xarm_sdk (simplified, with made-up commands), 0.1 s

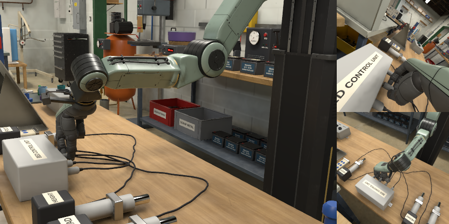R 687 -68 51, 2 0 -100, -1 -100 0, 9, tips 18 41 148, 30 71 150, 7 68 150, -13 51 67. Base. Camera 927 903 397, -47 -85 -23, -88 48 3
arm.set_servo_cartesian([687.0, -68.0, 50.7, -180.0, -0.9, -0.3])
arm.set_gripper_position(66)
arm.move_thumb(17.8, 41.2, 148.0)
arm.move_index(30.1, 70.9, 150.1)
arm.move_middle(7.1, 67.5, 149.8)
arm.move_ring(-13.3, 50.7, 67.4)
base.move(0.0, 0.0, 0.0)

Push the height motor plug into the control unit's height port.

arm.set_servo_cartesian([690.4, -67.4, 50.6, -180.0, -1.0, -0.2])
arm.set_gripper_position(0)
arm.move_thumb(22.2, 66.7, 138.2)
arm.move_index(28.1, 57.7, 145.3)
arm.move_middle(7.5, 55.5, 144.3)
arm.move_ring(-13.3, 50.8, 67.3)
base.move(0.1, 0.0, 0.0)
